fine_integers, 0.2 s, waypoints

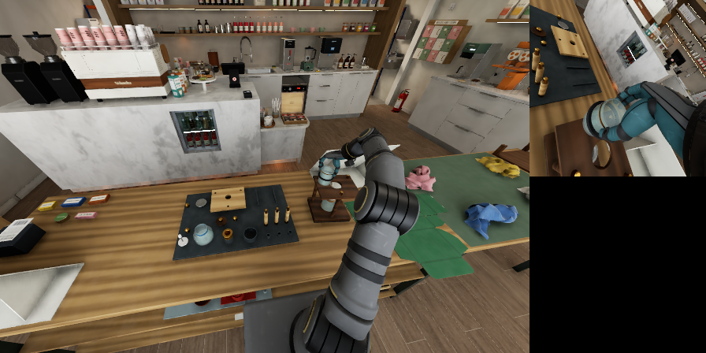R 556 -207 1094, -1 1 -100, 87 50 -1, 48, tips 13 9 105, 20 70 105, 5 69 105. Base. Head -9 41. Camera 23 145 1571, 74 -11 -66, -15 -99 0
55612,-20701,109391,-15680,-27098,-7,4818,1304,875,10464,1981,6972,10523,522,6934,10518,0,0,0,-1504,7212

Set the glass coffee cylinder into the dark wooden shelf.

56981,-26239,108275,-16897,-26481,74,3323,1377,2812,10185,1884,5994,10429,523,5862,10321,2,17,0,-1483,7209
